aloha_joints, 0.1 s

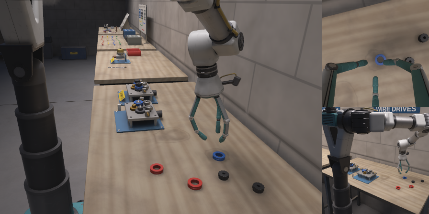R joints 93 38 -123 85 -96 51 1, 592 -193 893, 21 -1 -98, -63 -77 -12, 48, tips 0 -30 199, 26 15 200, -26 15 199. Torso joints 488. Base. Camera 308 -872 1281, 15 91 -38, 99 -15 2
[1.617, 0.668, -2.153, 1.485, -1.681, 0.891, 0.023, 0.27, 0.000, -0.030, 0.199, 0.026, 0.015, 0.200, -0.026, 0.015, 0.199, 0.488, 0.000, 0.000, 0.000]

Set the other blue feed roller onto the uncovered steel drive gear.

[1.521, 0.608, -2.098, 1.198, -1.415, 1.017, -0.285, 0.27, 0.000, -0.030, 0.199, 0.026, 0.015, 0.200, -0.026, 0.015, 0.200, 0.487, 0.000, 0.000, 0.000]
